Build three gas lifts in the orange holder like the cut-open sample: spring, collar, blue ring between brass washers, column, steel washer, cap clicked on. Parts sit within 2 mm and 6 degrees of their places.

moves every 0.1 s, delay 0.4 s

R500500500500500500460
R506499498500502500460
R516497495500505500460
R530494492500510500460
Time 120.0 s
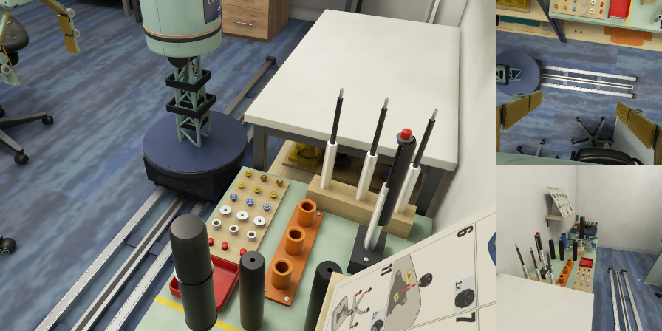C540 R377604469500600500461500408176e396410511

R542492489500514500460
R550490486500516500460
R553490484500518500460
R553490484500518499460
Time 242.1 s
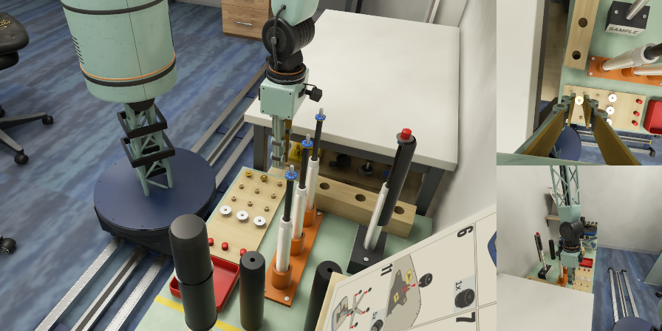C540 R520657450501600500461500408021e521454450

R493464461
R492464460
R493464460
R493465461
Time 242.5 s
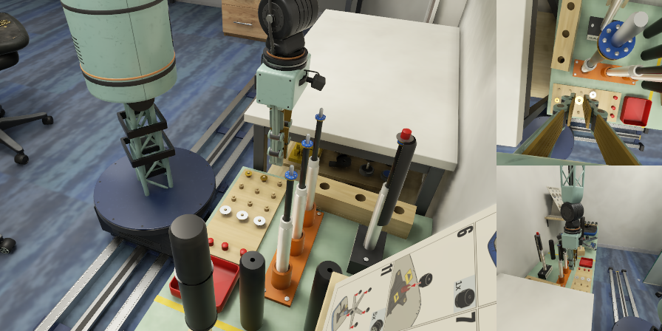C540 R517641434500600500462500408021e506439446

R492464460
R492464460
R493465461
R494465461
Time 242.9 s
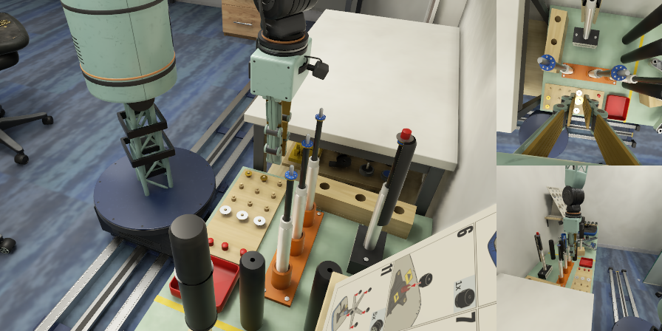C540 R514625417500600501461501408021e492428444

R496466460
R498466458
R505473461
R514484466
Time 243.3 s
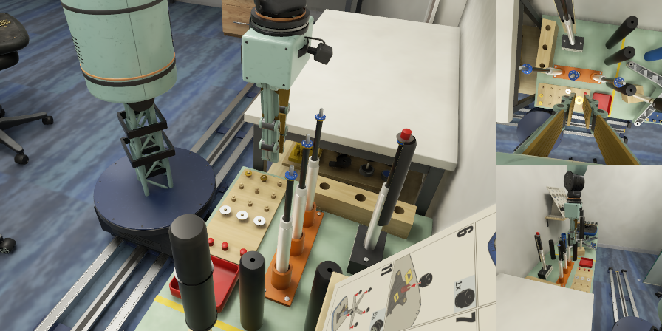C540 R511608399500600501461501408021e481420443

R518495476
R518502486
R514505494
hold
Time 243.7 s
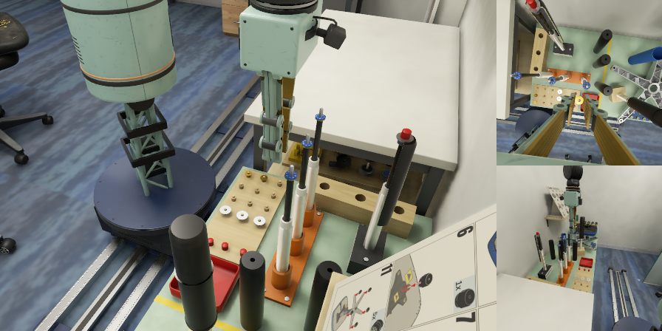C540 R513598384500600501461501408021e476418442

hold
hold
hold
R500504500
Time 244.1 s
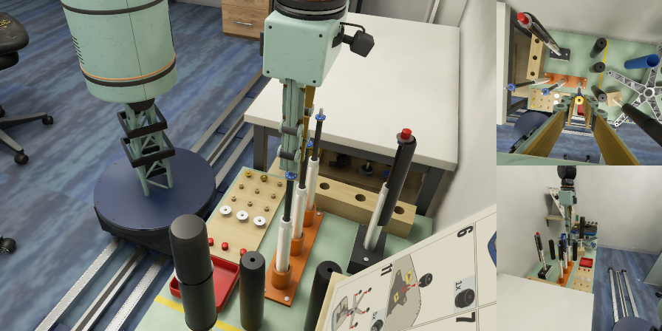C540 R518599381499600500461500408021e479421441

R500508500
R500510500
R500510500
R500509500
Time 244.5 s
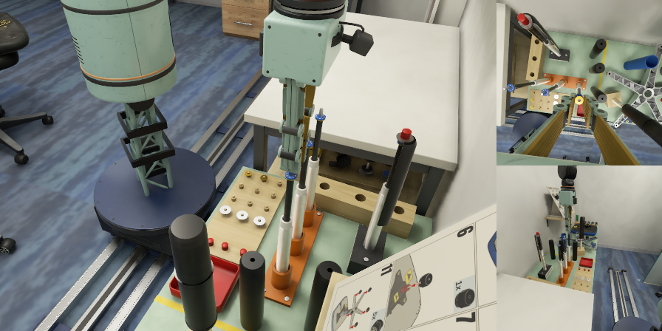C540 R518599381500600500461500408021e479421441

R500509500
hold
R500501500
hold
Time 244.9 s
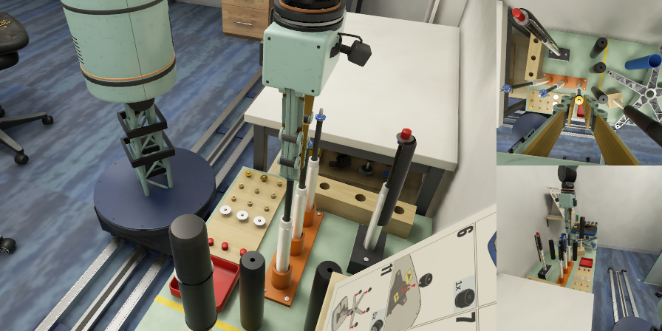C540 R518604381500600500461500408021e480424439

hold
R500500500500500500511
hold
hold
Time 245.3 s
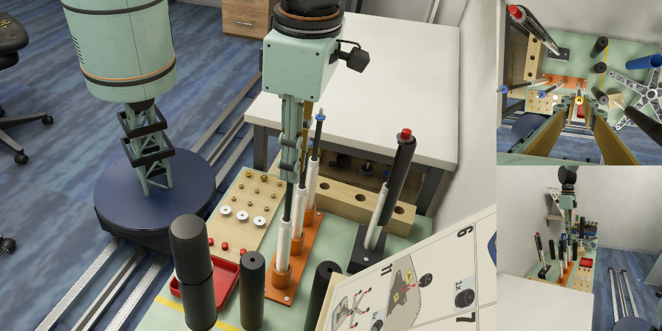C540 R518605381500600500461500408021e481425439

hold
hold
hold
R495500502
R486499506
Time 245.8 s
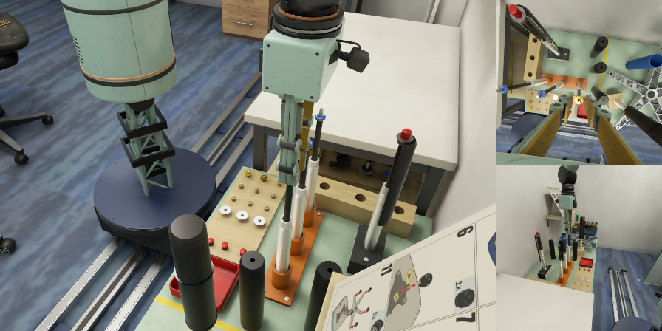C540 R518605381500600500461500408032e481425439

R476501514
R468504522
R470514532
R480523540
R492531543
R500534543
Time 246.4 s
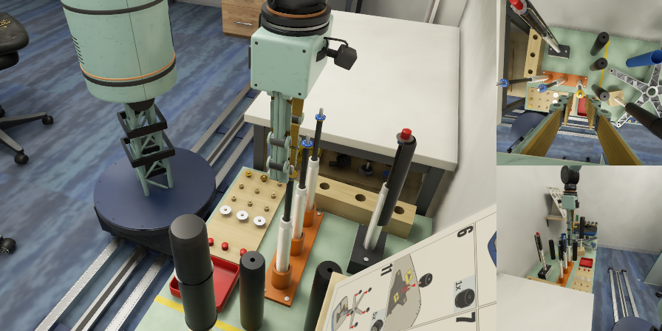C540 R509606386500600500461500408032e476421439

R503535543
R504536543
R505535542
R505536542
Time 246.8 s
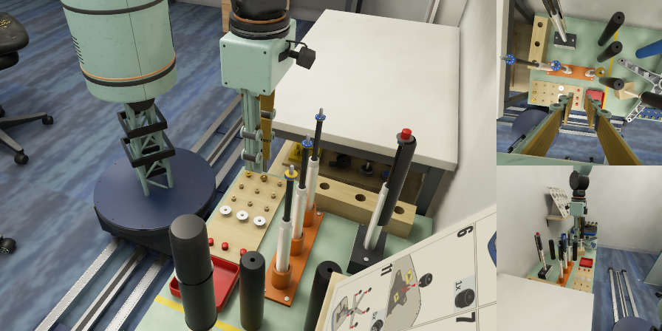C540 R504616401501600499461499408032e480423440

R505536542
R505536542
R504536542
R504535542
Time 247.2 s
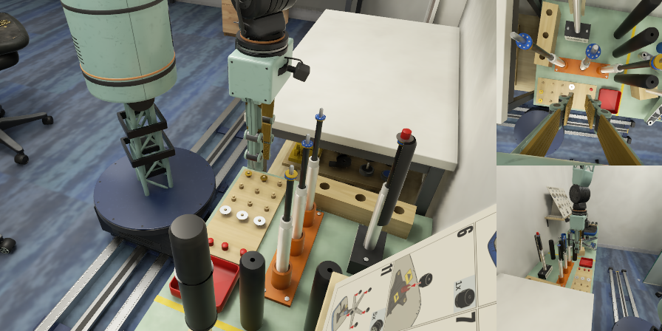C540 R506633422500600499461499408032e492432440

R505535542
R505536543
R505537541
R505538539
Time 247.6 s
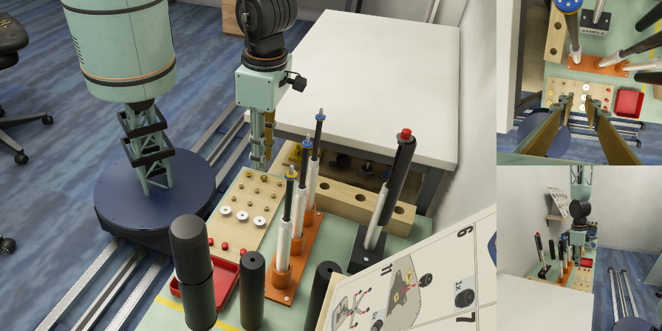C540 R508647437500600500461500408032e507446441

R504540535
R503541529
R502537521
R501528511
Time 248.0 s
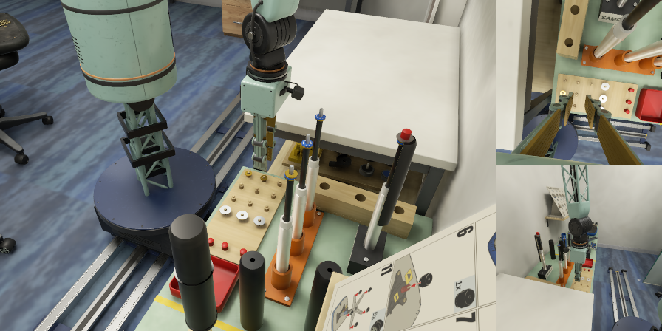C540 R510664457499600499461499408032e523463447

R500516504
R500506501
hold
hold
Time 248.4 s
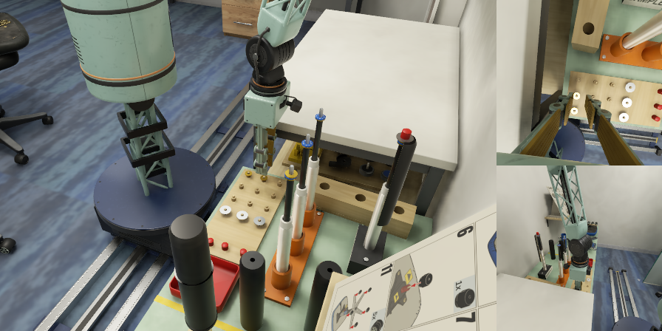C540 R511679466499600499461499408032e533480450

R500506500
R499512501
R499514501
R500511500
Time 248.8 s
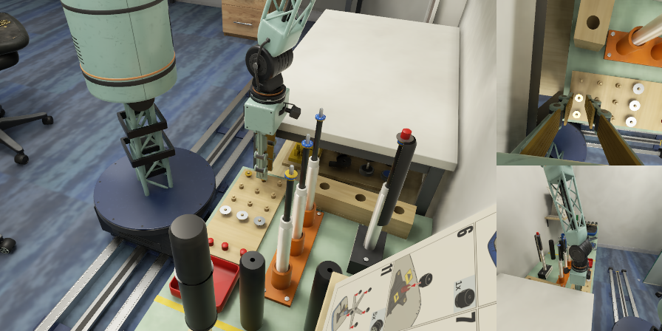C540 R511681466500600500461500408032e533482449

R500507500
hold
hold
hold
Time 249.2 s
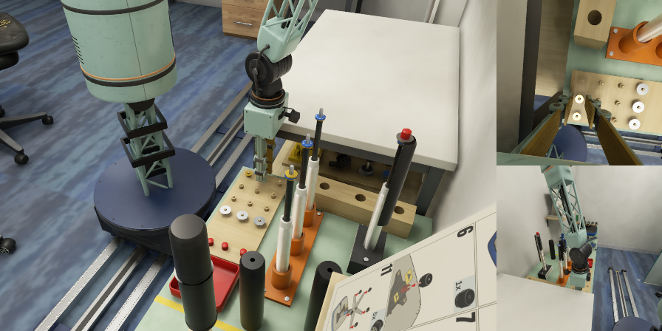C540 R511686467500600500461500408032e534487448

R500500500500500500483
hold
hold
hold
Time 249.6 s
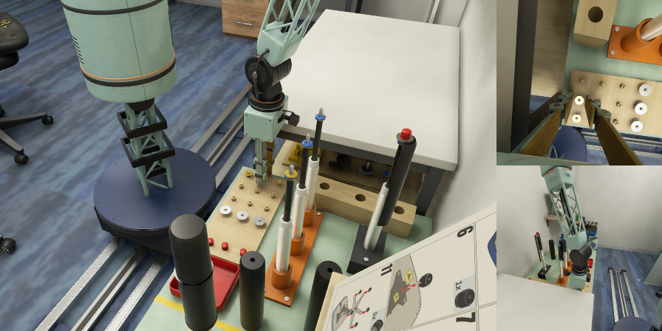C540 R511687467500600500461500408032e534488448

hold
hold
R500498500500500500492
R500489499
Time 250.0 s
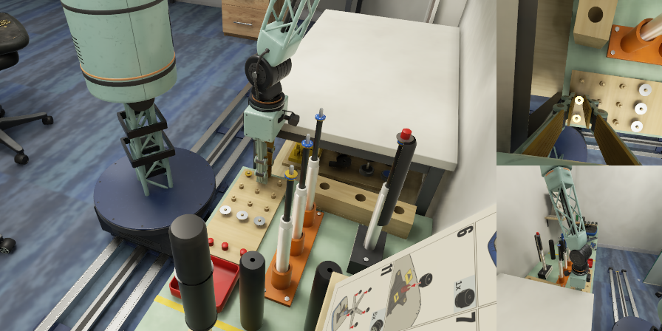C540 R511687467500600500461500408021e534488448

R500478498
R501465491
R502457482
R502452474
R503452469
R504453467
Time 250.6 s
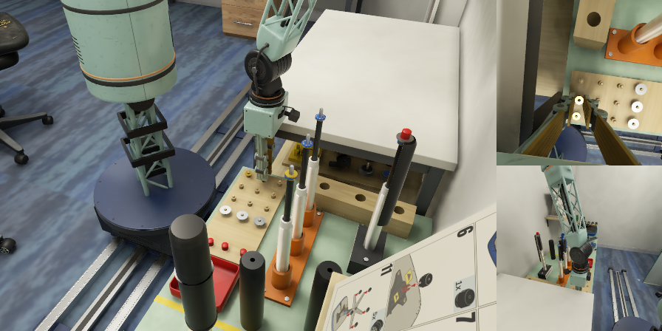C540 R511678465501600499462500408021e532479449

R505453466
R505453465
R504453465
R504454466
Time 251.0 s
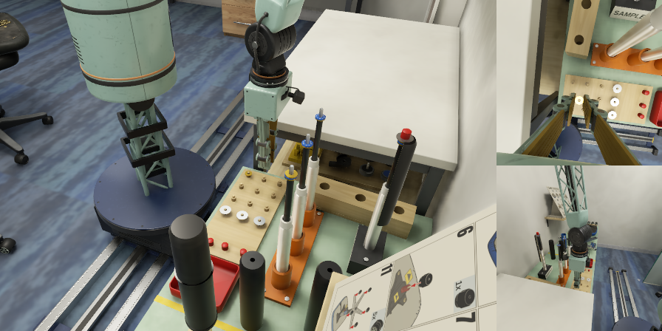C540 R512660455500600500461500408021e519456447

R504454466
R504454466
R504454465
R505454465
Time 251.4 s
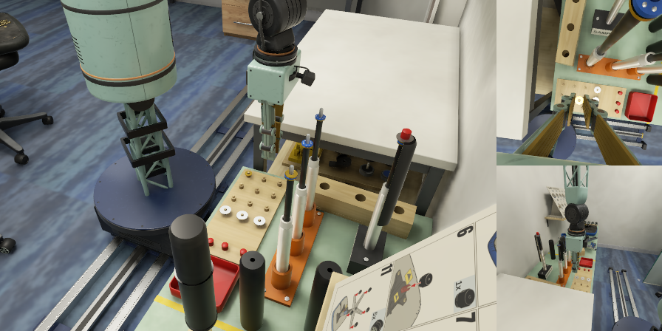C540 R514640440500600500462500408021e505436448

R504454466
R506455465
R510458464
R517467465
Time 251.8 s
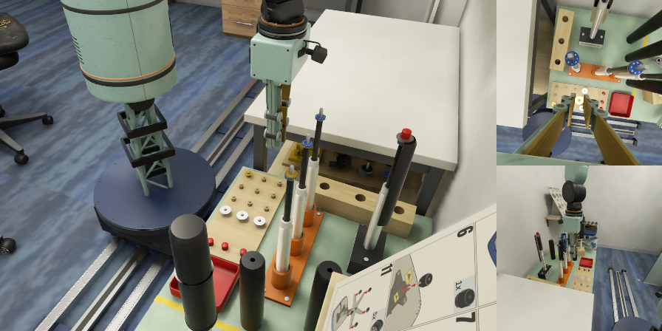C540 R515621426500600501461501408021e492421451

R523478469
R523492478
R520502487
R512505495
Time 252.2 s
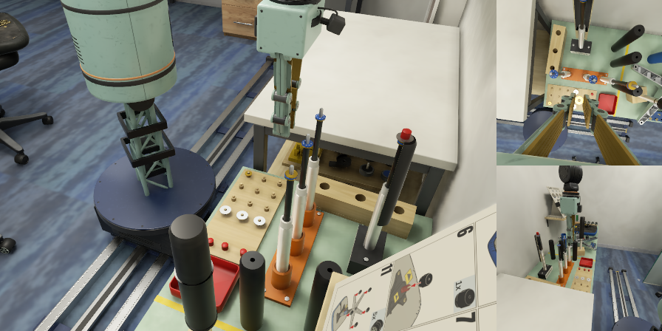C540 R519602412500600501461501408021e484413454

R504503499
hold
hold
R500504500
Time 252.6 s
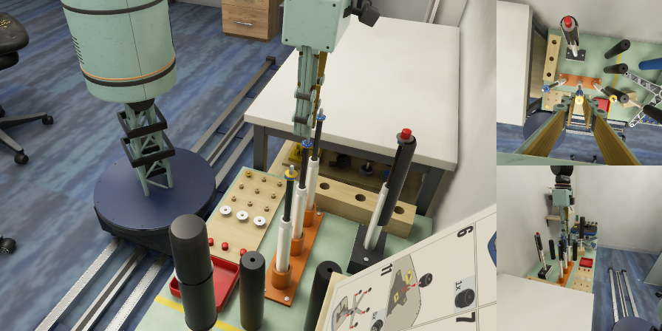C540 R527599404499600501461501408021e488416453

R500508500
R501511500
R500510500
R500509500
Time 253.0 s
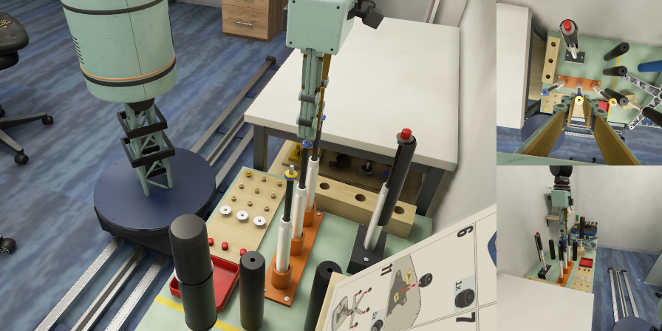C540 R528599404500600500461500408021e488415453

R500508500
R500505500
R500502500
hold
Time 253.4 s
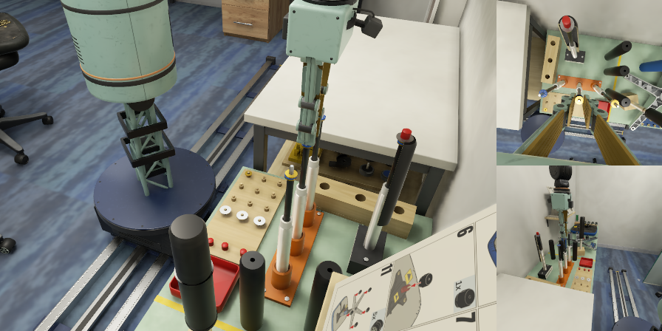C540 R528604404500600500461500408021e489418451

hold
R500500500500500500511
hold
hold
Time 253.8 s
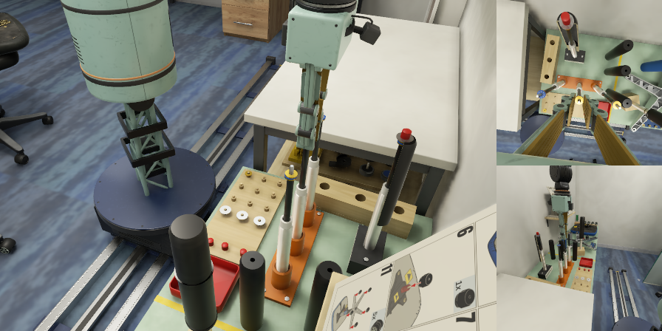C540 R528605404500600500461500408021e489419450

hold
hold
hold
R495500502
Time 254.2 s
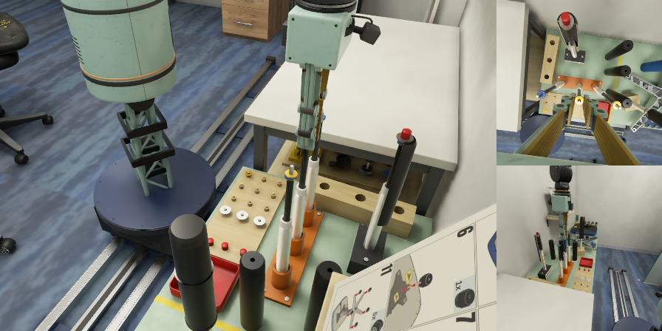C540 R528605404500600500461500408030e489419450

R486499506
R477501513
R473508520
R474519528500496500500
R478529533500489500500
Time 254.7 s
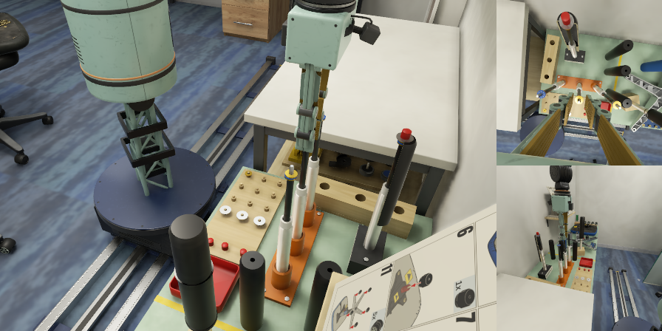C540 R526605404500600500461500408032e488418451

R483536537500484501500
R487539537501483501500
R489539537501483501500
R489539537501483501500
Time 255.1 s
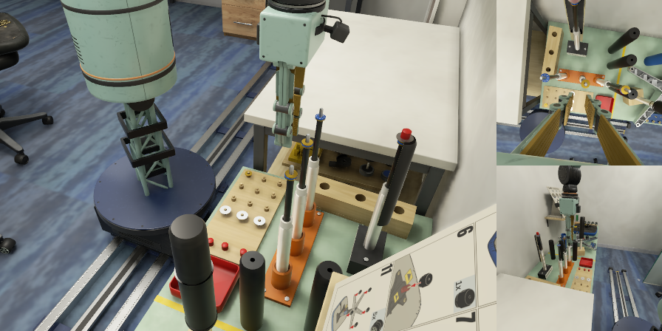C540 R516610414501600500465500406032e487418450

R489540537500483500500
R489540537500483500500
R488540537501483500500
R489539537501483501500
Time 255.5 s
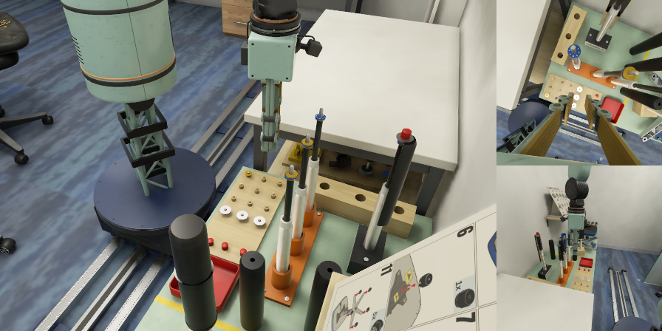C540 R510629431500600500493500400032e496428447

R489539537500483500500
R489540537500483500500
R490541535501483500500
R491542533501483500500
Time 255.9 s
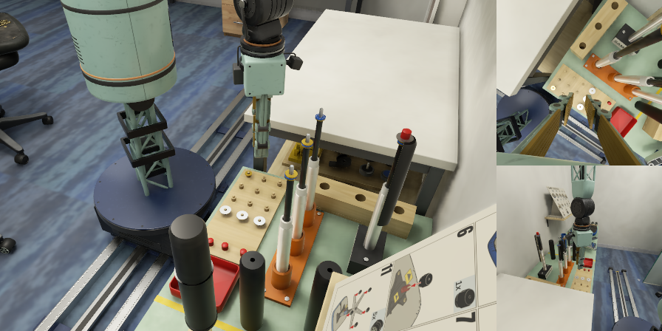C540 R505644445500600500515500401032e508444444

R491543530501484500500
R492543525501485500500
R495538517500487500500
R497528510500490499500
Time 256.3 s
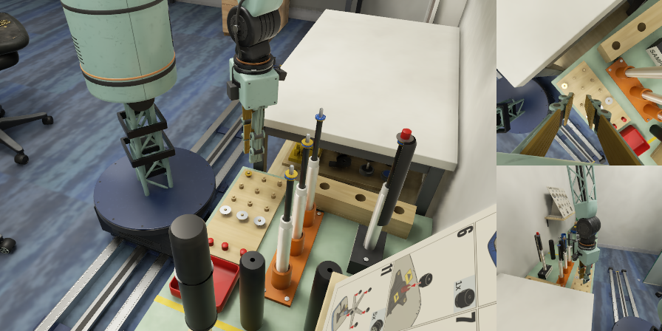C540 R501661460500600500540500408032e521464443

R499516504500495499500
R499506500
R500501500
R500500500501500500500
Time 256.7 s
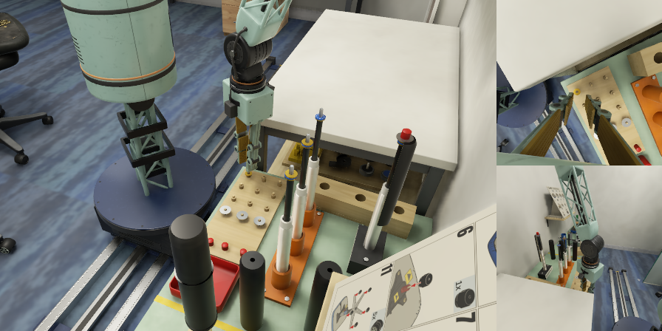C540 R498679470500600499558500419032e529484443

R500500500
hold
R500503500
R500509501
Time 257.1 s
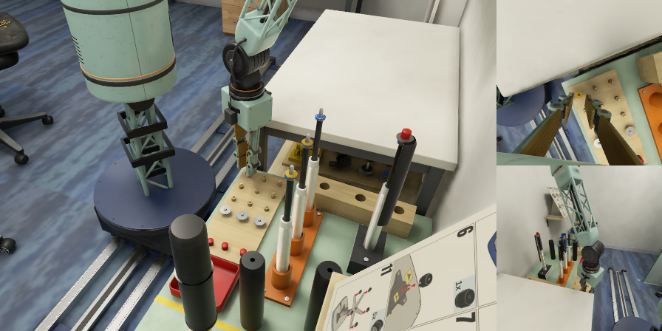C540 R498681470500600500560500420032e529486443

R499513501
R500513500
R500509499
R500505500
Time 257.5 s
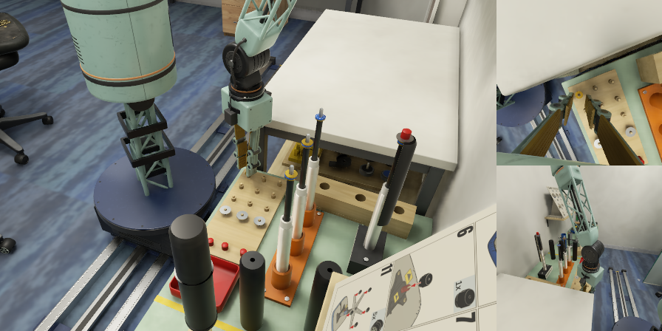C540 R498683470500600500561500420032e529488442

hold
hold
R500500500500500500483
hold
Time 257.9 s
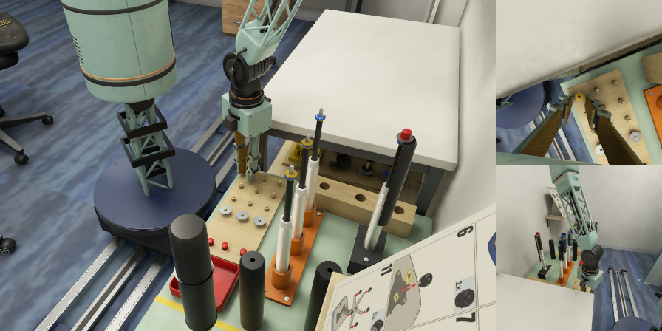C540 R498687470500600500561500420032e530492441

hold
hold
R500498500
R500489500499500500493
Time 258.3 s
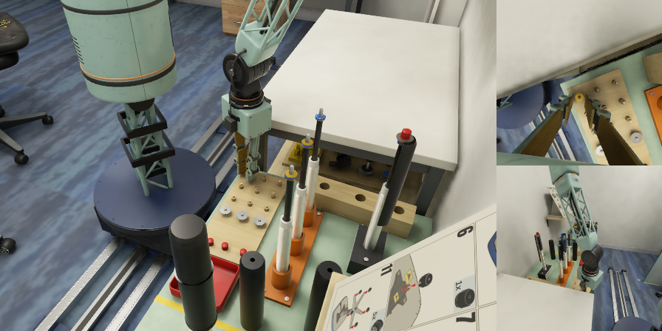C540 R498687470500600500561500420020e530493441

R501478499499500500504
R504465494500502500500
R509456488501506501500
R512452483501511501500
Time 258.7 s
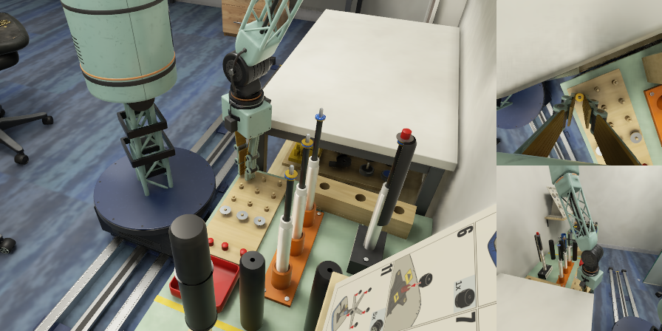C540 R498685470500600500561500420020e530491442

R514452480501516501500
R515453479500519500500
R516453478500519500500
R517454477500519500500
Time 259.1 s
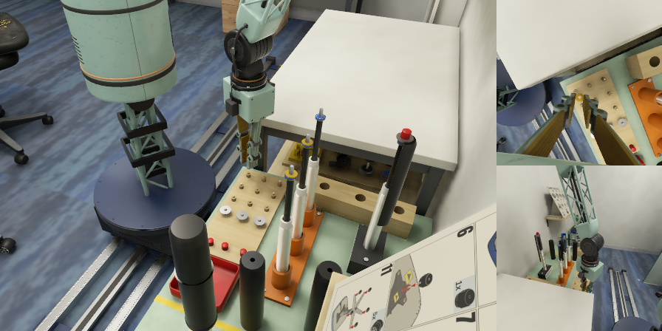C540 R502666465500600500551500414020e525470445

R516454477501519500500
R516454478500520500500
R516454478500520500500
R517453478500519500500
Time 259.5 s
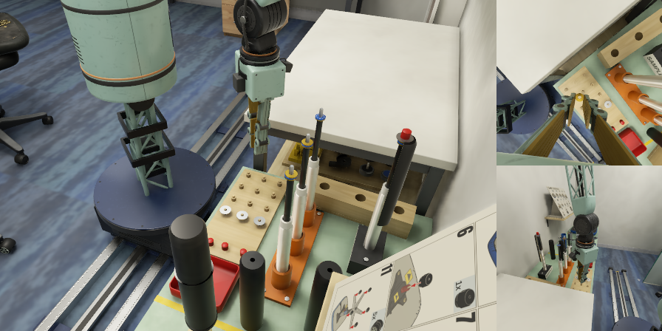C540 R507648457500600500528500404020e515446450

R517453477500519500500
R517454477500519500500
R518454477500519500500
R519455476500519500500
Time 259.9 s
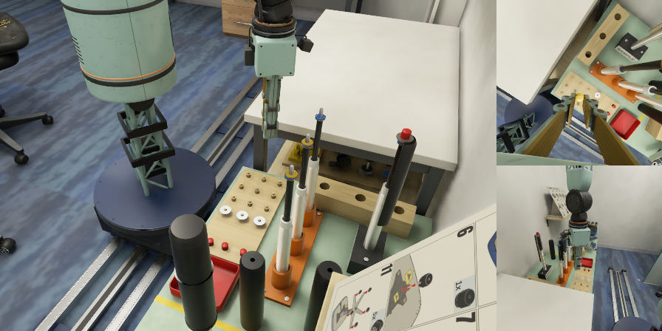C540 R514628448500600500500500400020e505426457

R522458476500518500500
R527467475500512500500
R531477477500505500500
R528491482
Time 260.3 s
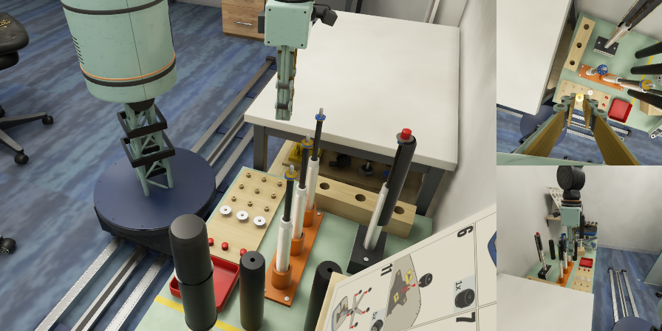C540 R521609438500600500472500404020e495412464

R522501489
R512505495
R504502499499500499500
hold
